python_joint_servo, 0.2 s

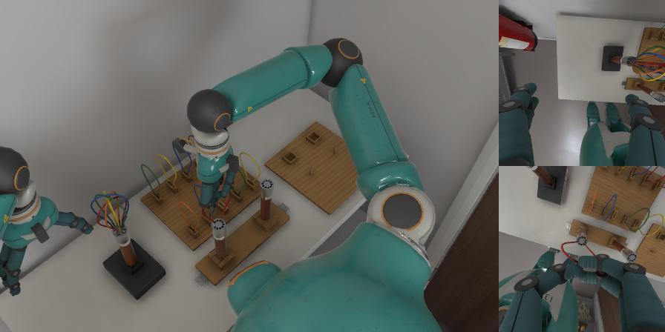R joints 104 58 -61 119 -68 98 -24, 346 -102 288, -4 1 -100, 36 -93 -2, 0, tips 0 -7 129, 12 4 130, -12 3 130. L joints 113 71 -71 102 -67 102 -31, 430 209 352, 2 1 -100, 0 -100 -1, 126, tips 0 75 145, 12 -74 147, -12 -74 147. Torso joints 472. Base. Camera -105 275 1155, 42 -43 -80, -72 -70 0
right.servo_j([1.814, 1.009, -1.066, 2.073, -1.190, 1.716, -0.419])
right.gripper.move(0.000)
right.move_thumb(0.000, -0.007, 0.129)
right.move_index(0.012, 0.004, 0.130)
right.move_middle(-0.012, 0.003, 0.130)
left.servo_j([1.976, 1.246, -1.240, 1.789, -1.165, 1.782, -0.536])
left.gripper.move(0.126)
left.move_thumb(0.000, 0.075, 0.145)
left.move_index(0.012, -0.074, 0.147)
left.move_middle(-0.012, -0.074, 0.147)
torso.move(0.472)
base.move(0.000, 0.000, 0.000)

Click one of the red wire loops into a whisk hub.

right.servo_j([1.801, 1.007, -1.072, 2.082, -1.204, 1.707, -0.416])
right.move_thumb(0.000, 0.004, 0.121)
right.move_index(0.012, -0.005, 0.124)
right.move_middle(-0.012, -0.005, 0.124)
